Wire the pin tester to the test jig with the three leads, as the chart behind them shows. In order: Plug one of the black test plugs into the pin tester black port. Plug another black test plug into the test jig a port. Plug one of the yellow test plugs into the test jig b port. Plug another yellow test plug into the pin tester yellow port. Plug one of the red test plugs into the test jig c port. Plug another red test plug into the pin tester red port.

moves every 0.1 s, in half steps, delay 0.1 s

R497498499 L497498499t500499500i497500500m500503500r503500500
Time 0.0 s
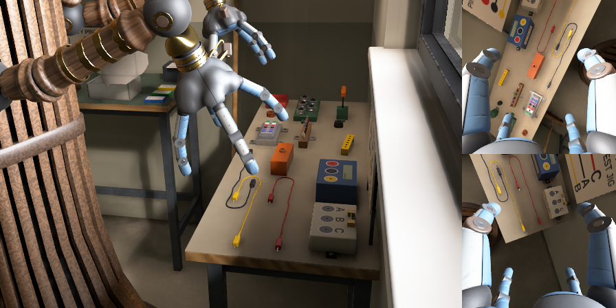C524 R498598487537591517528506404195t500390679i609500679m500609679r391500679e377569498 L505593611535590472440498420195t500610679i610500679m500390679r390500679e380556632

Lt500494501i491500502m500509502r509500502
Lt500469508i480500505m500520505r520500505
Lt500469508i480500505m500520505r520500505
Lt500469506i480500504m500520504r520500504
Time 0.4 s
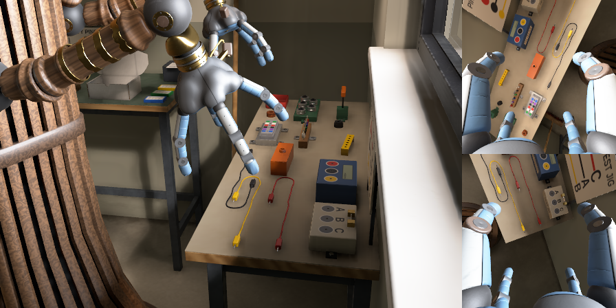C524 R498597486537592517528506404195t500390679i609500679m500609679r391500679e377568497 L505593611535590472440498420170t500593684i597500682m500403682r403500682e380556632

Lt500483501i480500502m500520502r520500502
Lt500489500i480500502m500520502r520500502
Lt500492499i480500501m500520501r520500501
Lt500492498i480500499m500520499r520500499
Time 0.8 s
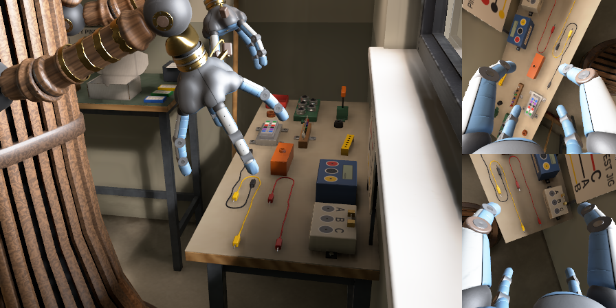C524 R498597486537592517528506404195t500390679i609500679m500609679r391500679e377568497 L505593611535590472440498420122t500568687i574500685m500426685r426500685e380556632

Lt500490497i480500499m500520499r520500499
Lt500489496i483500498m500519497r517500498
Lt500488495i485500499m500519496r515500499
Lt500490495i486500498m500519495r514500498
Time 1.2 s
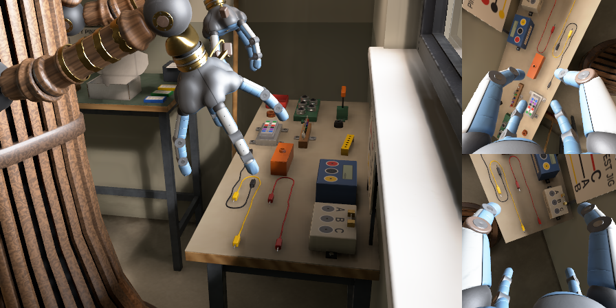C524 R498597486537592517528506404195t500390679i609500679m500609679r391500679e377568497 L505593611535590472440498420086t500555683i551500684m500450684r449500684e380556632

Li486500498m500518494r514500498
Li486500498m500518494r514500498
L496498499i487500498m500517493r513500498
L494496500i487500497m500517492r513500497
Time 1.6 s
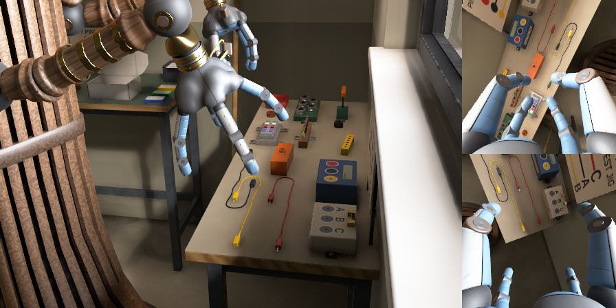C524 R498597486537592517528506404195t500390679i609500679m500609679r391500679e377568497 L505593611535590472440498420056t500547679i535500682m500472677r465500682e380556632

Li489500497m500516491r511500497
L496498499m500516490
Lm500515489
Lm500514489
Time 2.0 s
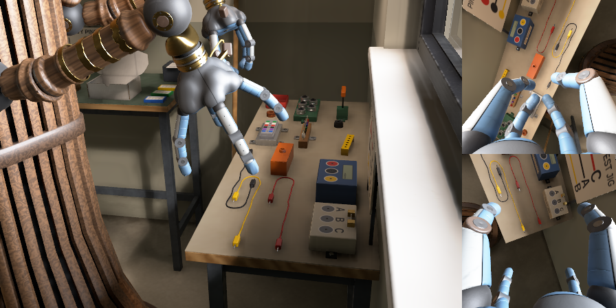C524 R498597486537592517528506404195t500390679i609500679m500609679r391500679e377568497 L505592611535590472440498420037t500547679i523500679m500491666r477500679e379556632

R491498497 L497504499503506501500m500514488
R466492482 L499522498514524504500m500513487
R439484463500502500500 L501540496525544504500m500512487
R417476447500508500500 L503544495530552507500m500511486
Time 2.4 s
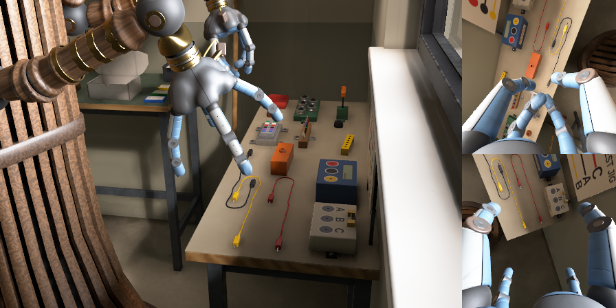C524 R493596484537592516528506404195t500390679i609500679m500609679r391500679e375569497 L505596611529592474430502428020t500547679i523500679m500507652r477500679e382557634

R401474438501514502500 L501540496530552507500m500510486
R396474433499518504500 L501536496530554507500m500509486
R395472432499522504500 L501534496528554510500m500509485e559504531
R396472433499526504500 L501534496528554510500m500508485e561502530
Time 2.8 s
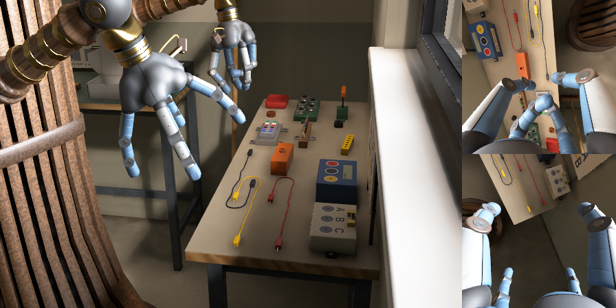C524 R473591470537592512517506402195t500390679i609500679m500609679r391500679e361570498 L505606610515598486407509465008t500547679i523500679m500519635r477500679e393558641

R398474435500526506500 L501532496528554510500m500506486e557502525
R401474438500524506500 L503530495527554510500m500503489e558502521
R409476442497520505500 L503530495525554511500m500501491e557502519
R425482451497514505500 L500532494525556511500m500500493e557500519
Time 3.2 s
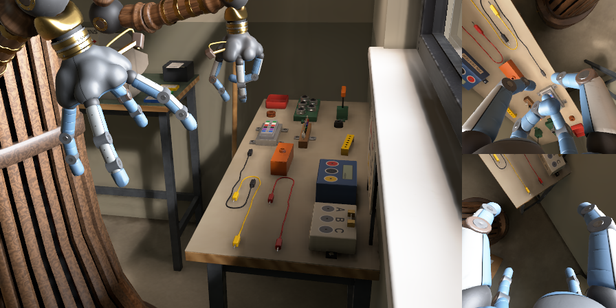C524 R451585455536593505498506400195t500390679i609500679m500609679r391500679e350570499 L506613610504600502400504508002t500547679i523500679m500526619r477500679e406559647

R446486465499510504500 L500532494525556513500e557496519
R473492482 L501530496525554513500e559494518
R492498494 L501530496524554515500e558494517
R498500501500500500500 L499532496524554515500e559494514
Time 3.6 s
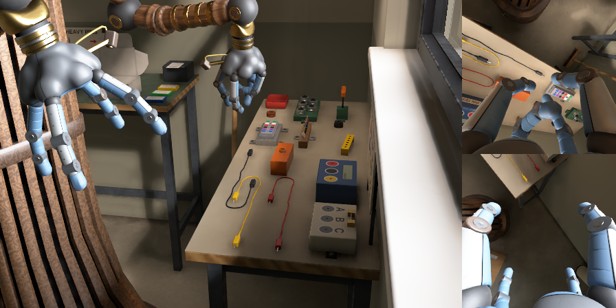C524 R442583448535594502492505400195t500390679i609500679m500609679r391500679e346570500 L506621609498598521413488548002t500547679i523500679m500526614r477500679e419558652

L499532496524552515500e559492512
L499532496526552515500
L498532494527552516500
L498532494525552517500
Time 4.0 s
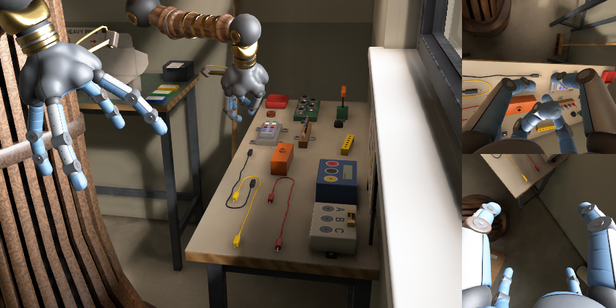C524 R442583449535594502492505400195t500390679i609500679m500609679r391500679e346570500 L506628609499592540442467574002t500547679i523500679m500526614r477500679e432556655

L498534494525552517500
L498536494527550518500
L498540494528550520500e566492484
L499542496528550520500e565492480
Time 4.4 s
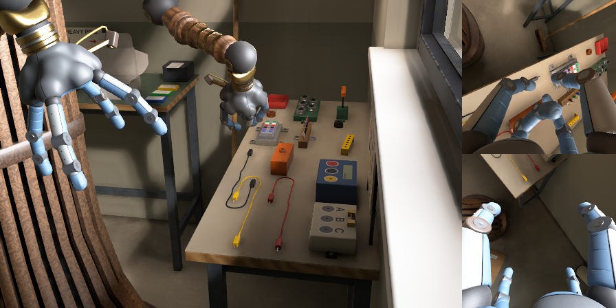C524 R442583449534594502492505400195t500390679i609500679m500609679r391500679e346570500 L507636609505582557480445581002t500547679i523500679m500526614r477500679e445555653

L499544496525546519500e555496475
L498548494520536515500
L499546496513524508500
L497528497508512504500
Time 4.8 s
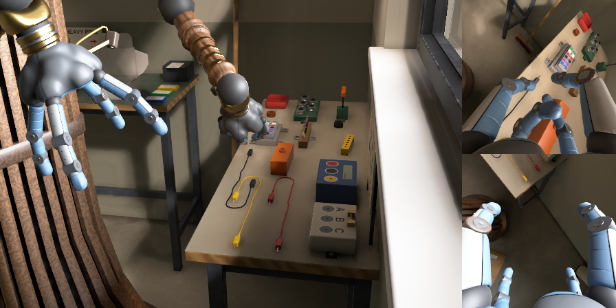C524 R442583449534594502492505400195t500390679i609500679m500609679r391500679e346570500 L508646608514572568513430571002t500547679i523500679m500526614r477500679e457554648

L497508499
hold
hold
hold
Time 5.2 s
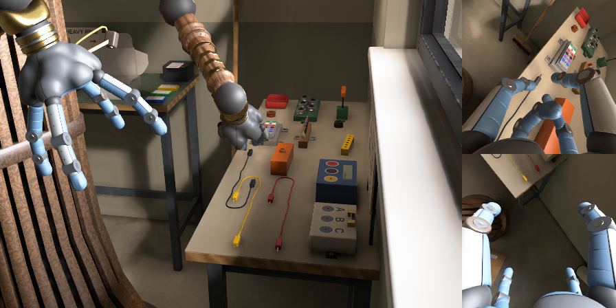C524 R442583449535594502492505400195t500390679i609500679m500609679r391500679e346570500 L508649608516570569516429569002t500547679i523500679m500526614r477500679e459555646

hold
R496498499
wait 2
Lt500498500
Lt500491504
Lt500487502
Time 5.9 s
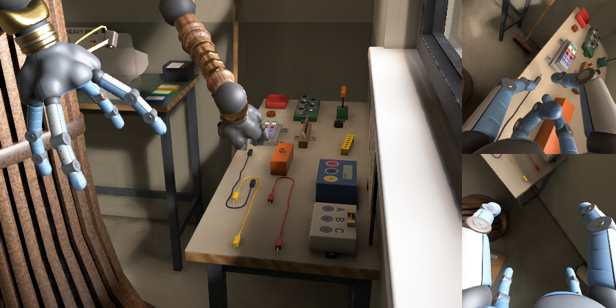C524 R442582449535594502492505400195t500390679i609500679m500609679r391500679e346570500 L508649608516571569516429569002t500547679i523500679m500526614r477500679e459555646

Lt500478495
Lt500468484
Lt500470483
Lt500475485
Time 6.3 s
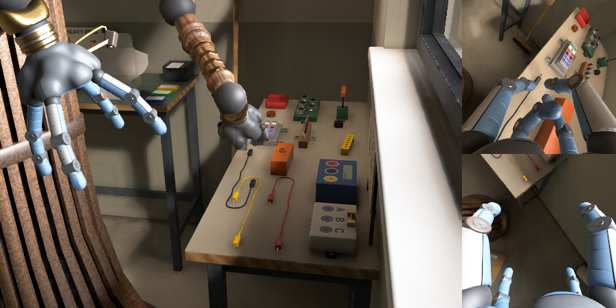C524 R442582449534594502492505400195t500390679i609500679m500609679r391500679e346570500 L508649608516571569516429569000t500523675i523500679m500526614r477500679e459555646

Lt500480487
Lt500482487
Lt500483487
Lt500483482
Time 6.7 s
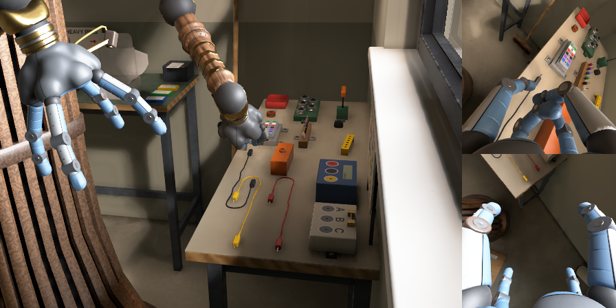C524 R442582449535594502492505400195t500390679i609500679m500609679r391500679e346570500 L508649608516571569516429569000t500493657i523500679m500526614r477500679e459555646

Lt500482476
Lt500483477
L499504503t500484477
L503522516
